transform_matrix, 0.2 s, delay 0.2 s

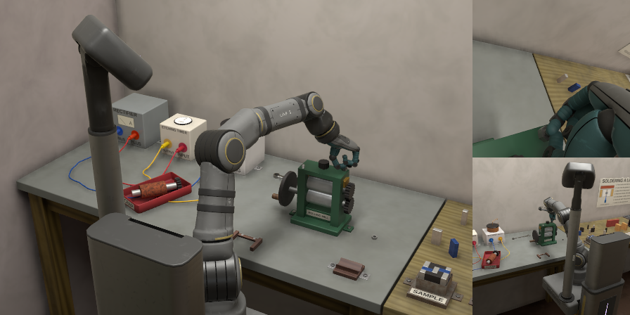R 549 -85 163, 0 0 -100, 57 -82 0, 0, tips 9 36 85, 17 40 86, 6 37 57. Base. Camera -874 -621 961, 76 46 -45, 51 -86 -1
matrix: 0.819 0.574 0.000 0.549 0.574 -0.819 0.002 -0.085 0.001 -0.001 -1.000 0.163; gripper: 0.000; thumb: 0.009 0.036 0.085; index: 0.017 0.040 0.086; middle: 0.006 0.037 0.057
base: 0.000 0.000 0.000

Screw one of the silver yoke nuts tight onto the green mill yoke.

matrix: 0.819 0.574 -0.004 0.549 0.574 -0.819 0.001 -0.086 -0.002 -0.003 -1.000 0.161; gripper: 0.012; thumb: 0.014 0.023 0.091; index: 0.014 0.058 0.092; middle: 0.006 0.036 0.061
